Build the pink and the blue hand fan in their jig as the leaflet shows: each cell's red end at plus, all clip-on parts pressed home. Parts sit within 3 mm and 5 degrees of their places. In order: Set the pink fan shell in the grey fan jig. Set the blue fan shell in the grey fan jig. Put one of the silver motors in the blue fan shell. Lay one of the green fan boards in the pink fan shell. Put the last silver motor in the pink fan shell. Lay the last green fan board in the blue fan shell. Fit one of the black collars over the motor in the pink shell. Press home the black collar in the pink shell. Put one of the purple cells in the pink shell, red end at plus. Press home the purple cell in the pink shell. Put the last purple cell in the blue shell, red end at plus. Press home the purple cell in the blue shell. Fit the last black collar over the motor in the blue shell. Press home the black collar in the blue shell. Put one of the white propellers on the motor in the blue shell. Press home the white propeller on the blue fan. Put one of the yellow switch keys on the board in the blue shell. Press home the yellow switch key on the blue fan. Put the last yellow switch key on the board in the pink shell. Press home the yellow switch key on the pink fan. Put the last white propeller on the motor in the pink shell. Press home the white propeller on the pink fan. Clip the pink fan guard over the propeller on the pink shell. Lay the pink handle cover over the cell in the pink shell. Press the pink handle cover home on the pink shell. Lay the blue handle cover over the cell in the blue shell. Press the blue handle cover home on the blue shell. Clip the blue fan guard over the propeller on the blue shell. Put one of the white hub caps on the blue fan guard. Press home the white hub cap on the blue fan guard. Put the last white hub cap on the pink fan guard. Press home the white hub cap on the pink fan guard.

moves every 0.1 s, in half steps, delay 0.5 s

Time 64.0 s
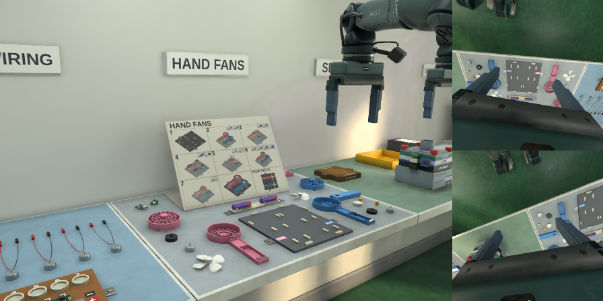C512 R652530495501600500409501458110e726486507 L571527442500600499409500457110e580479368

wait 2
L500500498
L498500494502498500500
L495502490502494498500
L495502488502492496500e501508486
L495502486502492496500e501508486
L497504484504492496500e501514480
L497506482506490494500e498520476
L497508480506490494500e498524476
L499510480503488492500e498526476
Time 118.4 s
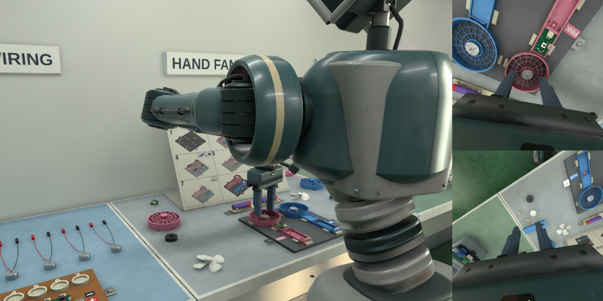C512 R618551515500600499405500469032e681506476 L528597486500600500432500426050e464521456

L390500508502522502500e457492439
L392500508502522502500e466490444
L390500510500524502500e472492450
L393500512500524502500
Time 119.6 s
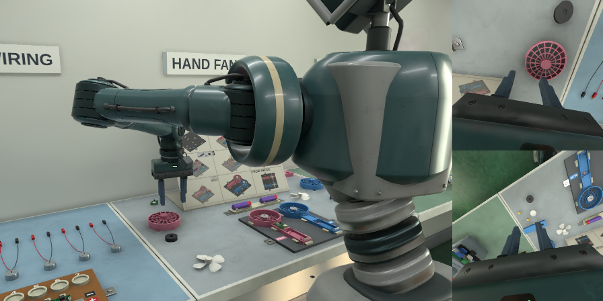C512 R618551515500600499405500469032e681506476 L460594492499600503407500462050e439515423

L470506576502510500500
L480510556
L489510535
L495512520
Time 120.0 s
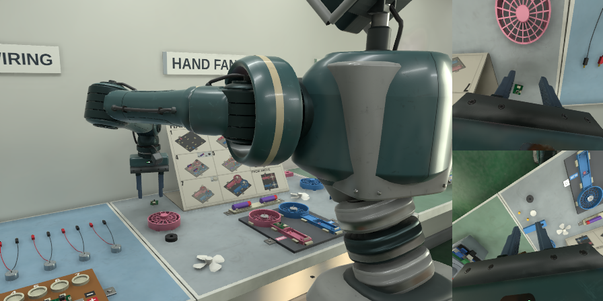C512 R618552515500600499405500469032e681506476 L442594506499600504403500476050e442517430

L499508508
L500504504
L498500502
hold
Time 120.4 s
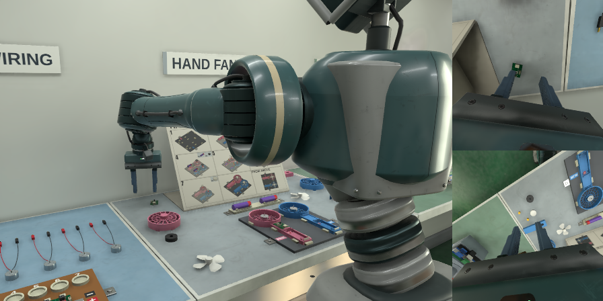C512 R618551515500600499405500469032e681506476 L436595520500600504402500482050e453521446

hold
L502502502500502500520
L502504502
L504508502
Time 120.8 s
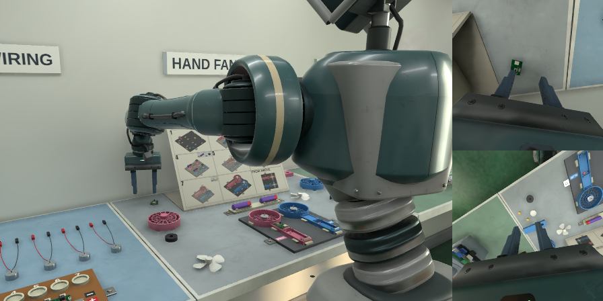C512 R618551515500600499405500469032e681506476 L435597522499600504402500482050e457524450

L506510502
L510514503
L514520503
L510524503
L504526502
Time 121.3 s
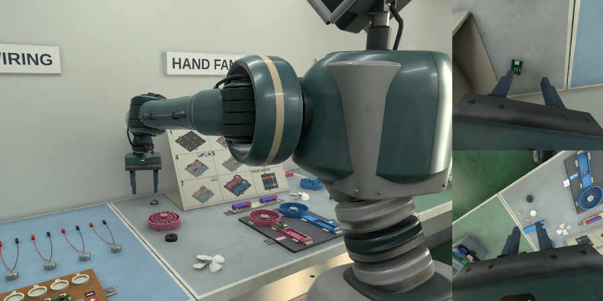C512 R618551515500600499405500469032e681506476 L435597522499600504401500483062e457524450

L502526500
L502524500
L500516500
L498510500
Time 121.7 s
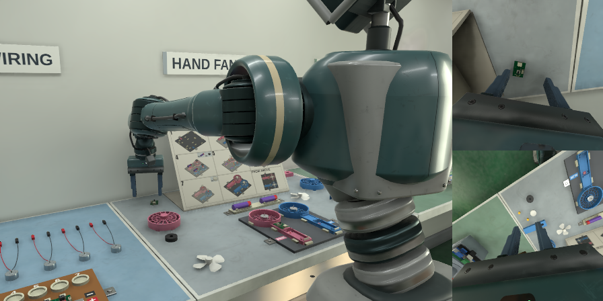C512 R618551515500600499405500469032e681506476 L437600523499600504401500483070e458526451

L500506500
L500504500
hold
hold
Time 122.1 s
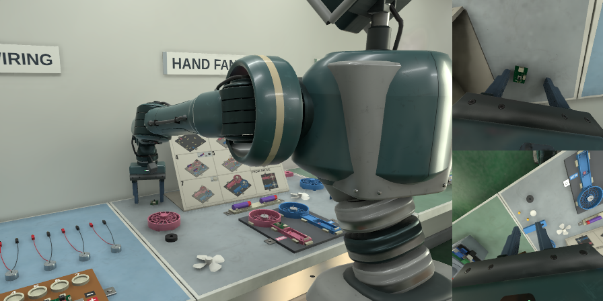C512 R618551515500600499405500469032e681506476 L438606523499600504401500483070e461529452

hold
L500504500500500500460
L500504500500500500460
L500504500500500500460
L500504500500500500463
hold
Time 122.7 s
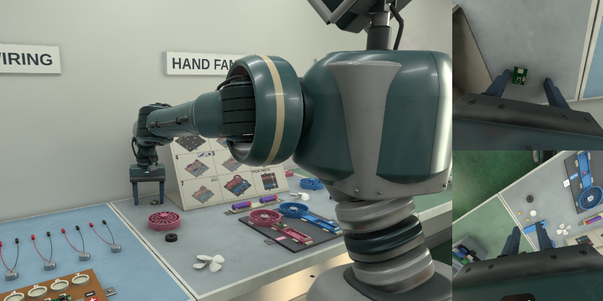C512 R618551515500600499405500469032e681506476 L438607523499600504401499483070e461530452

hold
hold
hold
L500494498
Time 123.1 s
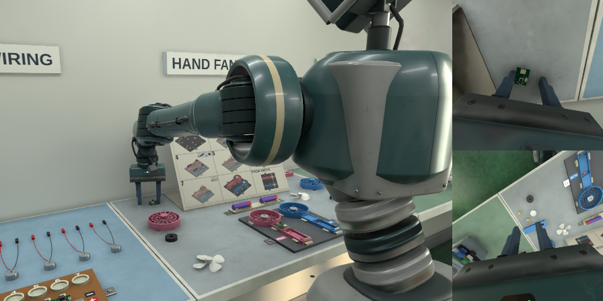C512 R618551515500600499405500469032e681506476 L438607523499600504401499483045e461530452

L500474494500500500496
L498454478
L501446454e433448437
L509452431e426450419
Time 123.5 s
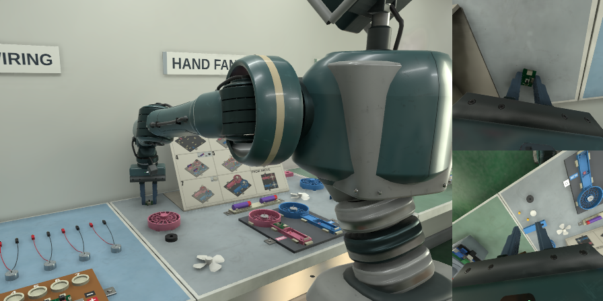C512 R618551515500600499405500469032e681506476 L438607523499600504401499483024e461530452

L530466418e434458415
L552480412
L566488419500498500500
L579498426500494500500
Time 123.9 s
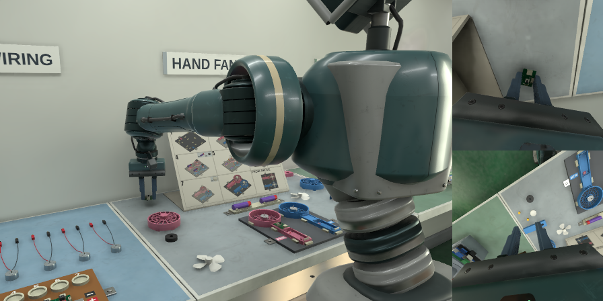C512 R618551515500600499405500469032e681506476 L438600519498600504401499483024e456526448

L590500443500492498500
Re498500500 L599500457498492498500e498490496
L604500468498490500500
L607500478500488500500
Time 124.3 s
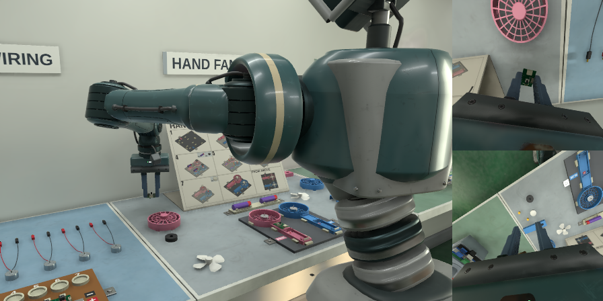C512 R618551515500600499405500469032e682505476 L444594505499600505401499483024e442517431

L609498484500488498500
L607500488500486498500
L608500492500486500500e537498561
L606500496500486500500e541496563
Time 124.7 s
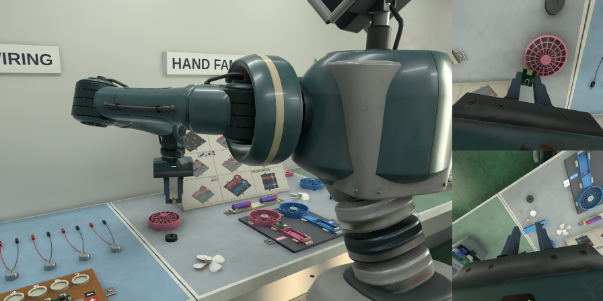C512 R618552515500600499405500469032e681505476 L466593491498600505403499477024e439515423

L606498498500486500500e545504565
L608500496500486498500e551508564
L610498496500486498500e561504566
L608500496500486500500e567506563
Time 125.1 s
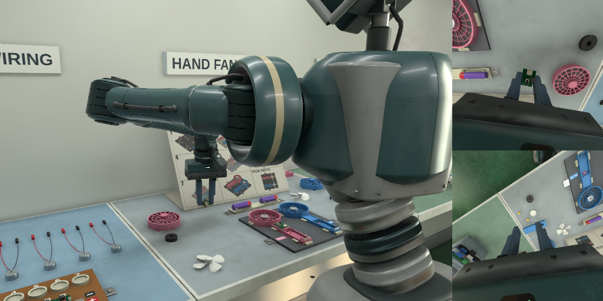C512 R618551515500600499405500469032e681505476 L490593488498600505405500467024e442515431

L608498496500488500500e577508563
L608500496500488498500e576510555
L608502496502490498500e582510550
L608504496502490500500
